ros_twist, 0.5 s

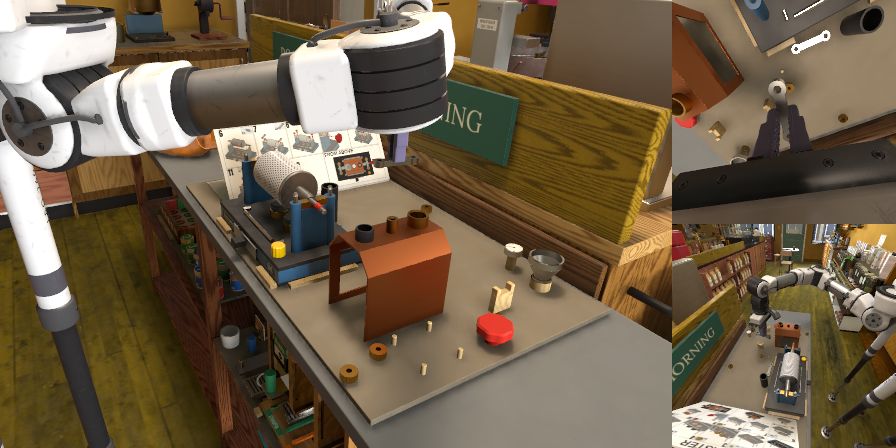R 698 179 209, 0 0 -100, -7 100 0, 12. Base. Camera 395 -601 494, 22 86 -46, 97 -24 2

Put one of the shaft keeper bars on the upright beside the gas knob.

twist: {linear: {x: -0.213, y: -0.034, z: -0.002}, angular: {x: -0.01, y: 0.00, z: 0.31}}
gripper: {position: 0.000}
cmd_vel: {linear: {x: 0.000, y: 0.000}, angular: {z: 0.000}}
